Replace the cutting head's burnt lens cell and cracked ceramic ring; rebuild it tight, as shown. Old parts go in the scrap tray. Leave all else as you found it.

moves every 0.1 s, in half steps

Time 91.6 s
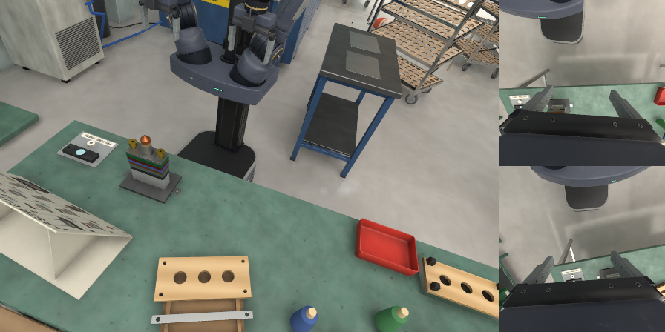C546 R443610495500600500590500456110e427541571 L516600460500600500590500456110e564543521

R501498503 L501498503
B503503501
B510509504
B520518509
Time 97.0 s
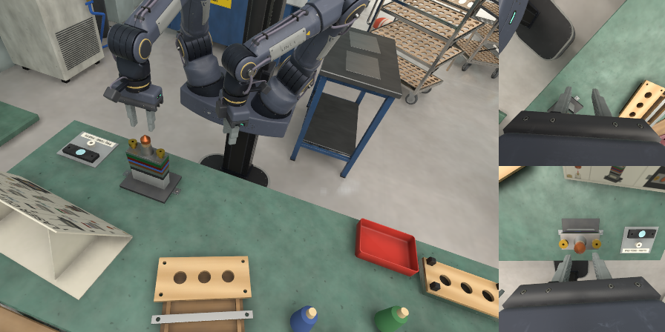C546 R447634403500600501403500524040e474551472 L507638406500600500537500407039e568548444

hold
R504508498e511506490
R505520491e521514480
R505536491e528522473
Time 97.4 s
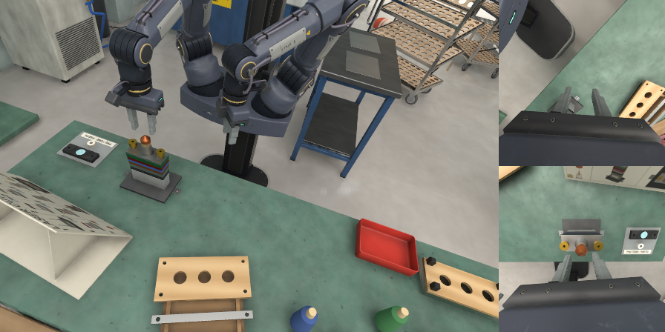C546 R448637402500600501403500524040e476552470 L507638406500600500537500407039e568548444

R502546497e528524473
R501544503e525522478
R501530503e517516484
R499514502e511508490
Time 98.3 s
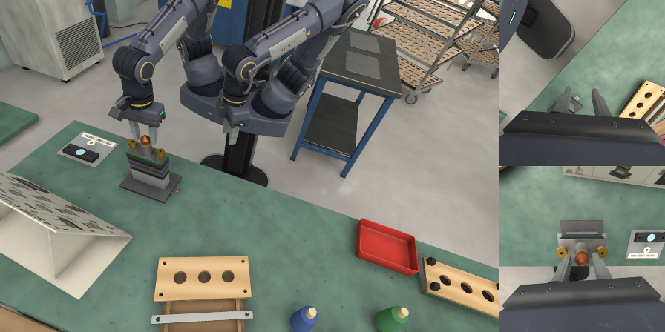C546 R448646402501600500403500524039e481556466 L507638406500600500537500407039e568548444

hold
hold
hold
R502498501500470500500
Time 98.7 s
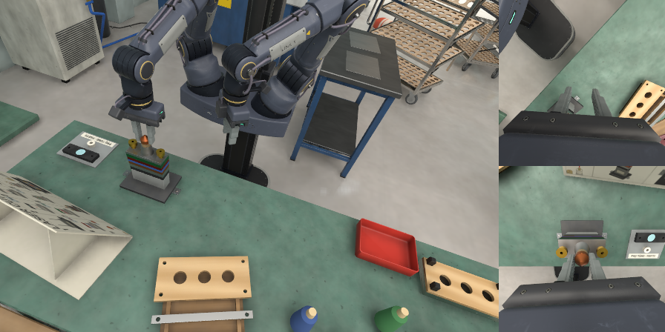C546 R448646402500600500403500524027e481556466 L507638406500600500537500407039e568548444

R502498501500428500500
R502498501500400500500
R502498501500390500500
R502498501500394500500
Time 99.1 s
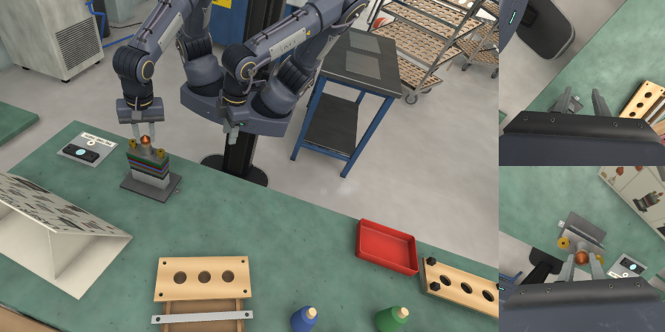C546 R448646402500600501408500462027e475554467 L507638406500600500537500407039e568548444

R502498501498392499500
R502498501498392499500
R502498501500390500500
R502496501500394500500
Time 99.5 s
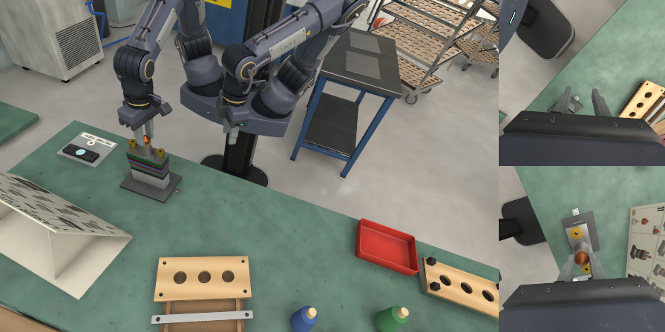C546 R448646402500600500462500407027e467552470 L507638406500600500537500407039e568548444

R502496501501394498500
R502496501501394498500
R502496501501394498500
R501496503501390498500
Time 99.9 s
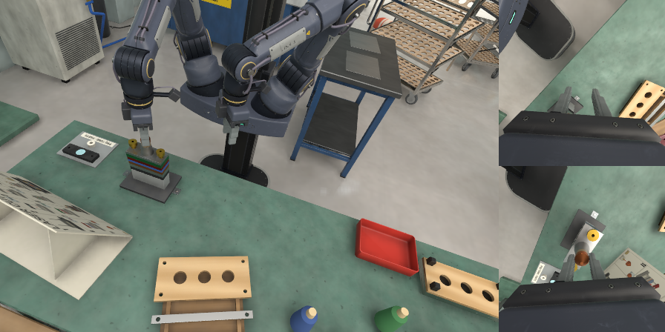C546 R448646402500600500539500408027e459552471 L507638406500600500537500407039e568548444

R501496503501392498500
R501496503500394500500
R501496503500394500500
R501496503500394500500
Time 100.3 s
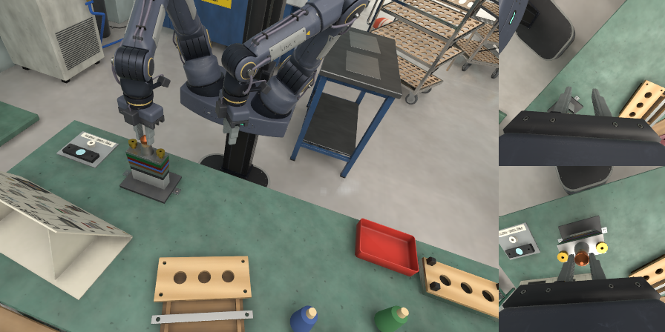C546 R448646402500600500592500462027e452552472 L507638406500600500537500407039e568548444

R501496503500392500500
R501496503500394500500
R501496503500392500500
R501494503500394500500
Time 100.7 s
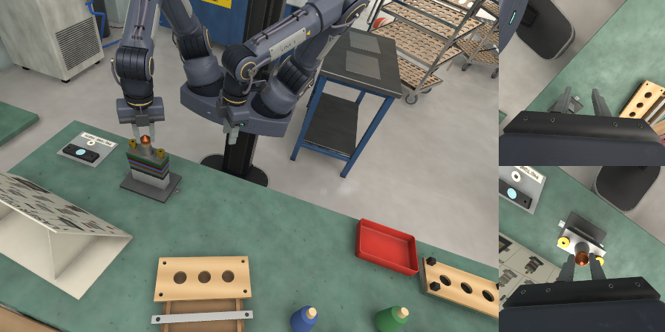C546 R448646402500600500592500539027e446554473 L507638406500600500537500407039e568548444

R501494503501394498500
R501494503500392500500
R501494503500392500500
R501494503500394500500
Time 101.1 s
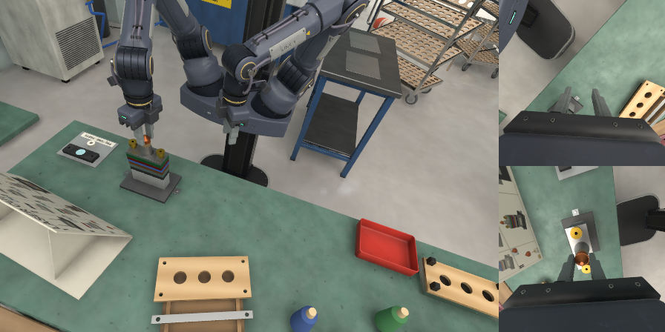C546 R448646402500600500539500592027e440555473 L507638406500600500537500407039e568548445

R501494503500392500500
R499494502500394500500
R499494502500392500500
R499494502500394500500
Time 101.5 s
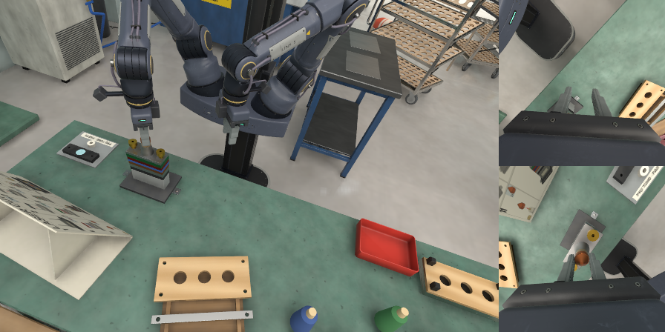C546 R448646402500600500461500592027e435558474 L507638406500600500537500407039e568548445

R499494502500394500500e485510498
R499494502500392500500
R499494502500394500500
R499494502500392500500
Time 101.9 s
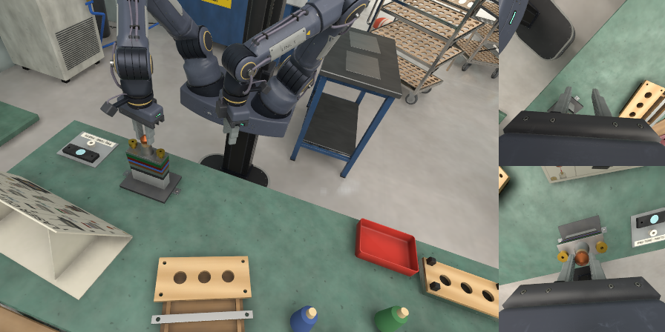C546 R448645402500600500408500539027e431560474 L507638406500600500537500407039e568548445

R499492502500392500500
R500492500500424500500e478516498
R500492500500464500500
hold
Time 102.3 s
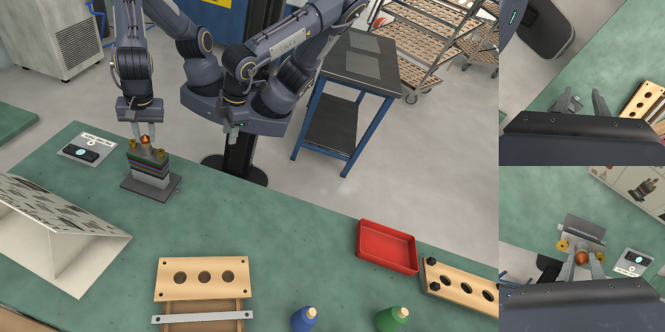C546 R448645402500600501401500485027e427563473 L507638406500600500537500407039e568548445

hold
R500492500498502499513
hold
hold
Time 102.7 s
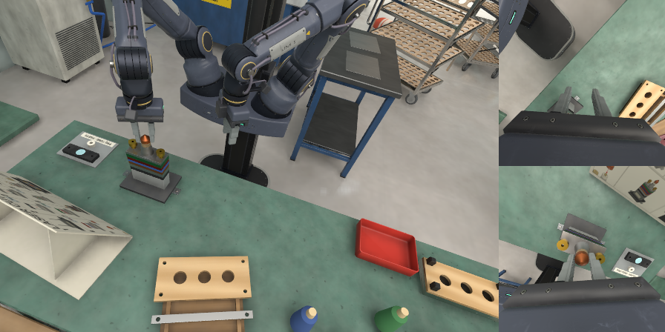C546 R448645402500600500401500485027e427563474 L507638406500600500537500407039e568548445

hold
R502498504500500500500
hold
R502500501500502500500
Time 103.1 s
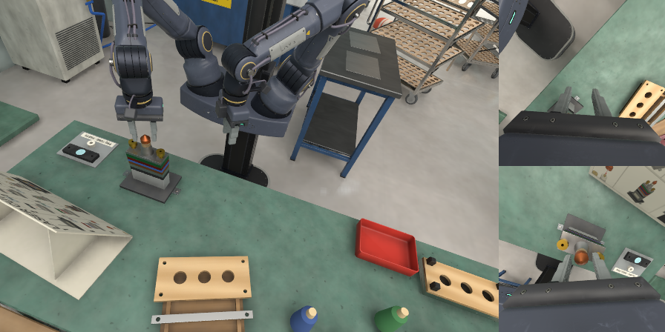C546 R447645402500600500401500485040e427562474 L507638406500600500537500407039e568548444

R502500501500534500500
R502500504500578500500
R502500504500606500500
R501498503500614500500
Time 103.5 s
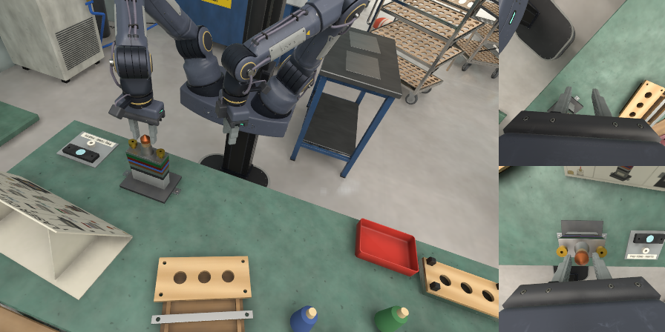C546 R448645402500600500405500532040e430561474 L507638406500600500537500407039e568548444

R499498502502612501500
R501498503502616501500
R502498501500614500500
R502498501499612502500
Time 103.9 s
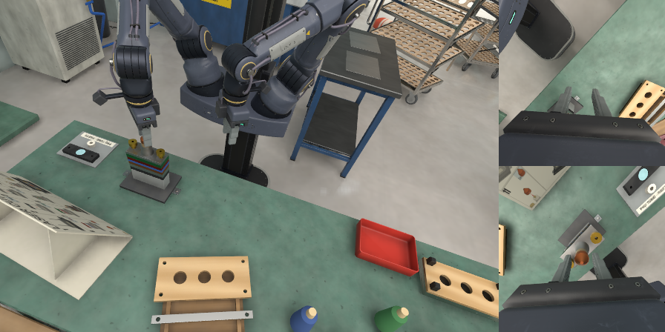C546 R448645402500600500459500591040e435558474 L507638406500600500537500407039e568548444

R501500503499614502500
R501500503500616500500
R501498503500616500500
R502498501500614500500
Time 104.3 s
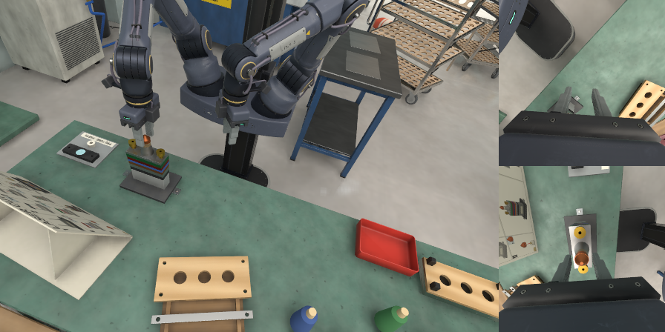C546 R448645402500600500541500591040e440555474 L507638406500600500537500407039e568548444

R502498501500612500500
R499500502500614500500
R501498503500614500500
R501498503500614500500
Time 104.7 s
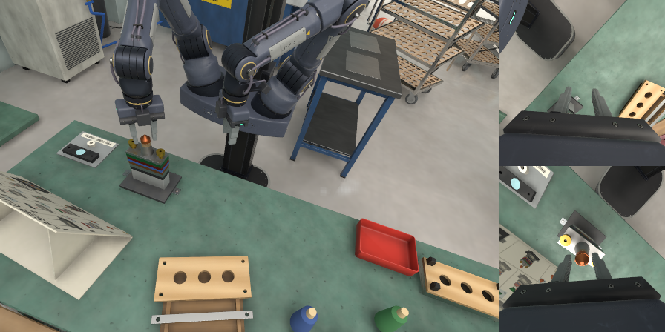C546 R448645402500600500595500532040e445554473 L507638406500600500537500407039e568548444

R502498501500614500500
R502500501500616500500
R501500503500612500500
R501500503500612500500
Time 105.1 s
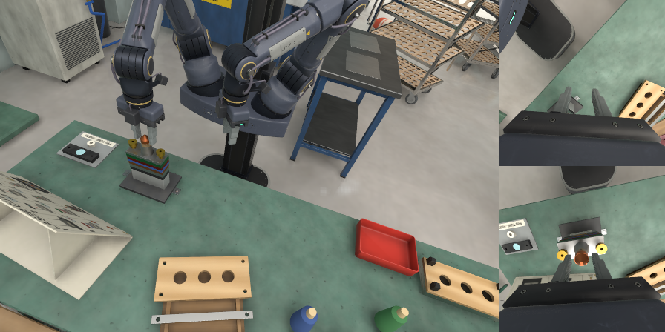C546 R448645402500600500587500451040e452552472 L507638406500600500537500407039e568548444

R501498503502612501500
R501498503502616501500
R499498502500612500500
R499500502499612502500
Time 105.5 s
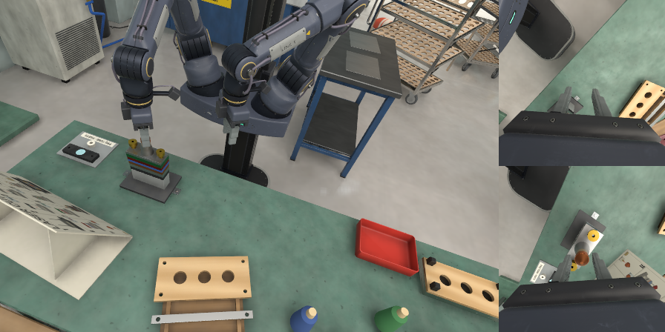C546 R448645402500600501522500402040e458552471 L507638406500600500537500407039e568548444

R501500503499612502500
R502500501500612500500
R501498503500616500500
R499498502500612500500
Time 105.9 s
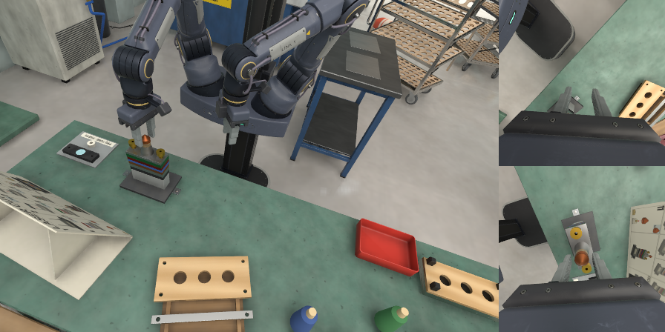C546 R448645402500600501443501418040e466552470 L507638406500600500537500407039e568548444

R501498503499614502500
R502500501499612502500e548512487
R502500501500614500500
R501500503500612500500
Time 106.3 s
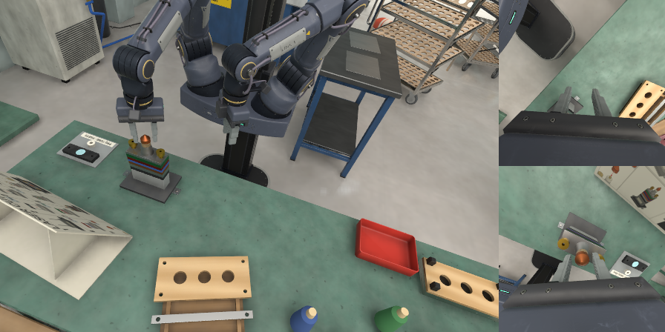C546 R448645402500600500401500488040e475554467 L507638406500600500537500407039e568548444

R499498502500580500500e539516486
R501498503500536500500
hold
hold
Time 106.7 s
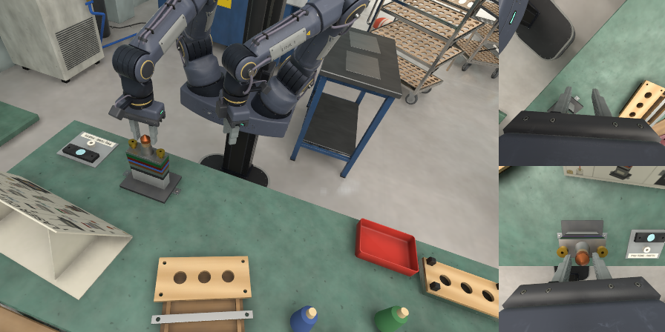C546 R448645402500600500403500523040e480556466 L507638406500600500537500407039e568548445

R499500502500500500460
hold
hold
hold
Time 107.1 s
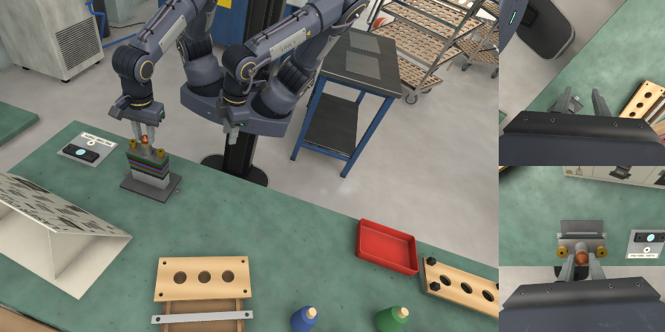C546 R448646402501600500403500524026e480556466 L507638406500600500537500407039e568548445

R501498503
hold
R501498503499498502500
R501498503499466502500
R501498503500422500500
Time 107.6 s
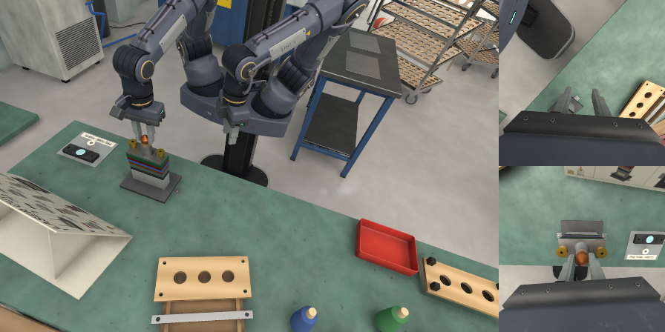C546 R448645402500600500401500515026e480556466 L507638406500600500537500407039e568548445

R501498503501394498500
R501498503501388498500
R501498503501386498500
R501498503501388498500
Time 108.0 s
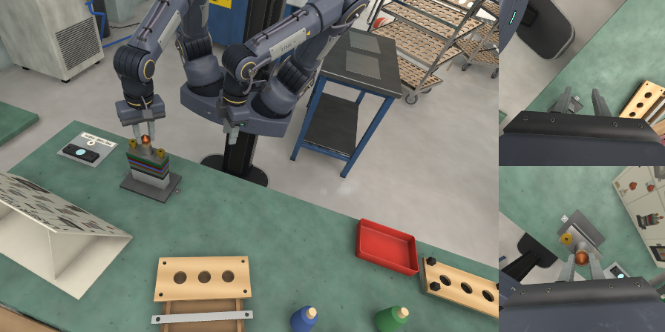C546 R448645402499600500420500439025e471553469 L507638406500600500537500407039e568548445

R501498503501386498500
R501498503501388498500
R499496502501386498500
R499496502501388498500
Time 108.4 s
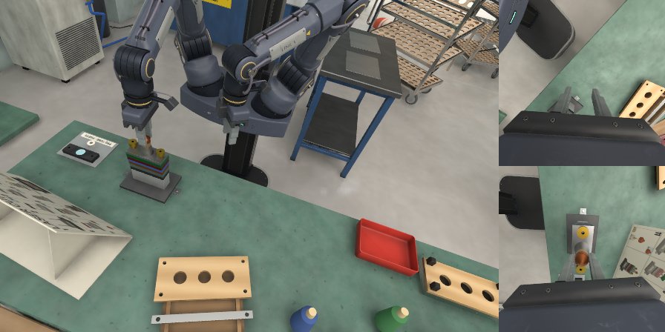C546 R448645402500600500492500400025e463552471 L507638406500600500537500407039e568548445

R499496502500388500500
R499496502500386500500
R499496502500388500500
R499496502500388500500
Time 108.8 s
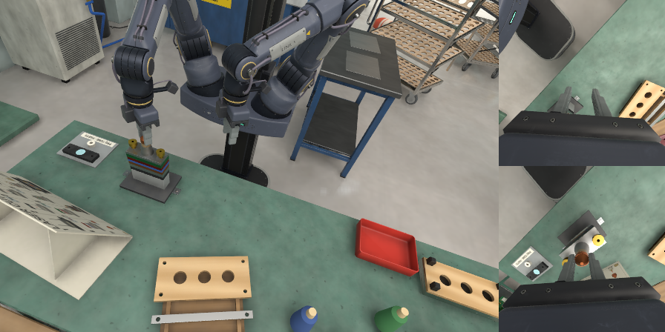C546 R448645402500600500568500427025e455552472 L507638406500600500537500407039e568548445

R499496502500388500500
R499496502500388500500
R499496502500386500500
R500496500500388500500
